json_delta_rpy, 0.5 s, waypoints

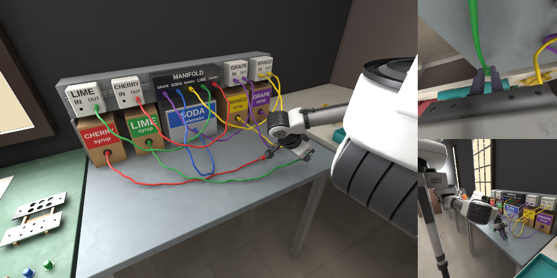R 544 -279 51, -4 -65 -76, 100 -6 0, 14. Base. Camera 184 253 499, 77 -34 -54, -43 -90 -5

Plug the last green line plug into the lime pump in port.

{"arm": {"position": {"x": 29.6, "y": 130.8, "z": 132.1}, "rotation": {"roll": 19.7, "pitch": -0.5, "yaw": 25.8}, "grip": 0.00}, "base": {"forward": 0.1, "left": 0.1, "turn_left": 0.0}}
